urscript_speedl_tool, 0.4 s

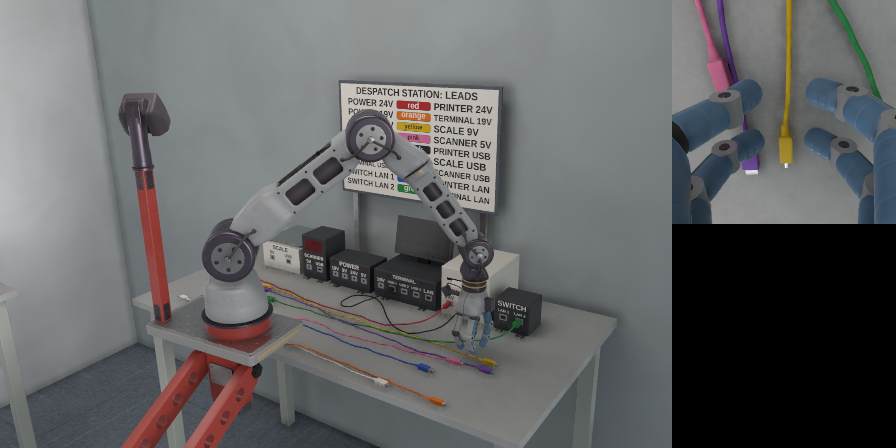R 309 817 1487, -1 100 0, 66 0 75, 26, tips 19 -21 147, 18 22 147, -18 21 147, -18 -22 147. Base. Camera 1661, -1 31 95, 100 4 0

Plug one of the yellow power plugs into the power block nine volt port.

speedl(in_tool([-0.033, -0.001, 0.063, 0.00, 0.00, -0.02]), a=5)
rq_move(234)
set_thumb([0.000, 0.023, -0.008])
set_index([0.000, -0.030, -0.010])
set_middle([0.000, -0.030, -0.010])
set_ring([0.000, 0.027, -0.010])
set_base([0.000, 0.000, 0.000])
